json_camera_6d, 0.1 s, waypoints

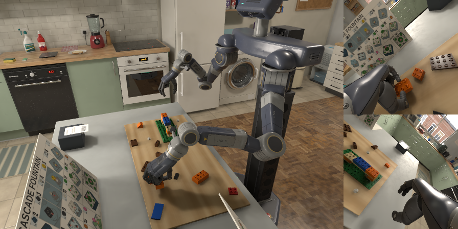R -16 -129 1432, 4 87 48, -94 20 -27, 50, tips 15 14 124, 24 79 125, 6 79 125, -10 40 66, -22 39 59. L -51 258 896, 3 88 48, 96 -15 22, 16, tips 18 -25 107, 18 -66 109, 6 -45 63, -10 -42 56, -22 -42 51. Base. Camera 699, -3 -88 -47
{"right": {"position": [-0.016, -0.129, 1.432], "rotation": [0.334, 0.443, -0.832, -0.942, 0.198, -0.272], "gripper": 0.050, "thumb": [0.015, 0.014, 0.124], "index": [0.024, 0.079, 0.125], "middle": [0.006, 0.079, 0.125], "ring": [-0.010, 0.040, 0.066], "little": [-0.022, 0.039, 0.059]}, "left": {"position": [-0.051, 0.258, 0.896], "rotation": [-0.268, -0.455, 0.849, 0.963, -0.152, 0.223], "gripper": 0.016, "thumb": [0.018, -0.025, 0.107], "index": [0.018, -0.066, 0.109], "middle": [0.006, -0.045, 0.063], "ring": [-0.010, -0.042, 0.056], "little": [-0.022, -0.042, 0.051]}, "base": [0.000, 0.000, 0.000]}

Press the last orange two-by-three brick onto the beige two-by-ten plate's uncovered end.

{"right": {"position": [-0.017, -0.129, 1.432], "rotation": [0.334, 0.442, -0.833, -0.942, 0.199, -0.272], "gripper": 0.050, "thumb": [0.015, 0.014, 0.124], "index": [0.024, 0.079, 0.126], "middle": [0.006, 0.079, 0.125], "ring": [-0.010, 0.040, 0.066], "little": [-0.021, 0.039, 0.059]}, "left": {"position": [-0.040, 0.196, 0.988], "rotation": [-0.275, -0.447, 0.851, 0.961, -0.158, 0.227], "gripper": 0.001, "thumb": [0.018, -0.036, 0.102], "index": [0.020, -0.053, 0.102], "middle": [0.006, -0.045, 0.063], "ring": [-0.011, -0.042, 0.056], "little": [-0.021, -0.041, 0.052]}, "base": [0.000, 0.000, 0.000]}
